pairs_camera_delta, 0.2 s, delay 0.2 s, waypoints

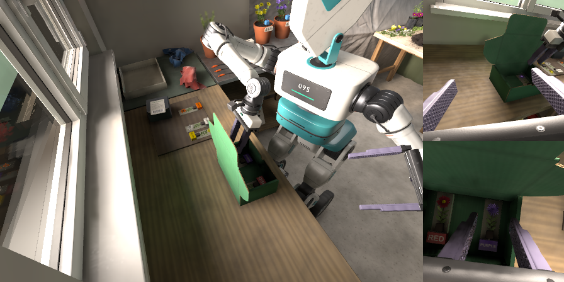R 93 17 907, -23 75 62, -34 -66 67, 55. L 400 108 619, -90 15 40, 1 -93 37, 128. Base. Camera 818, -10 -67 -73

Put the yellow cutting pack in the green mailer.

R: position x=-47 y=-71 z=+61 rotation rx=+0.6 ry=+0.1 rz=+0.0 | L: position x=+0 y=+0 z=+0 rotation rx=+0.0 ry=+0.0 rz=-0.1 | base forward=+0 left=+0 turn_left=+0.0
